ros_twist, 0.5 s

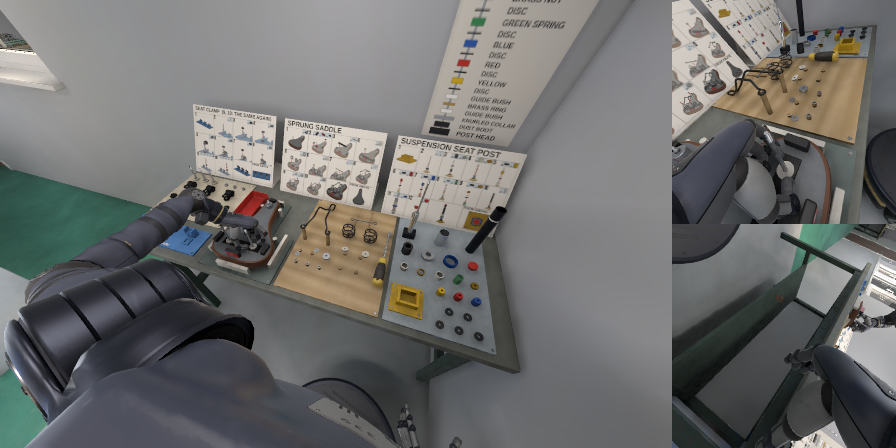R 229 -164 702, 95 -2 -30, -5 98 -22, 96, tips 15 -12 123, 21 106 124, 4 106 125, -13 107 122, -28 104 102. L 343 500 840, -22 -32 -92, -85 53 1, 14, tips 17 -26 107, 17 -66 109, 6 -44 63, -10 -41 56, -22 -41 51. Head 32 49. Camera 117 41 1448, 56 35 -75, 52 -85 0

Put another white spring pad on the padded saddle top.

right_twist: {linear: {x: 0.000, y: 0.000, z: 0.000}, angular: {x: 0.00, y: 0.00, z: 0.00}}
right_gripper: {position: 0.096}
right_thumb: {thumb_x: 0.000, thumb_y: 0.000, thumb_z: 0.000}
right_index: {index_x: 0.000, index_y: 0.000, index_z: 0.000}
right_middle: {middle_x: 0.000, middle_y: 0.000, middle_z: 0.000}
right_ring: {ring_x: 0.000, ring_y: 0.000, ring_z: 0.000}
right_little: {little_x: 0.000, little_y: 0.000, little_z: 0.000}
left_twist: {linear: {x: -0.002, y: 0.000, z: 0.016}, angular: {x: -0.03, y: -0.02, z: 0.02}}
left_gripper: {position: 0.015}
left_thumb: {thumb_x: 0.000, thumb_y: -0.004, thumb_z: -0.002}
left_index: {index_x: 0.001, index_y: 0.003, index_z: -0.002}
left_middle: {middle_x: 0.000, middle_y: 0.000, middle_z: 0.018}
left_ring: {ring_x: 0.000, ring_y: 0.002, ring_z: 0.011}
left_little: {little_x: -0.001, little_y: 0.003, little_z: 0.013}
head: {pan: 0.00, tilt: 0.00}
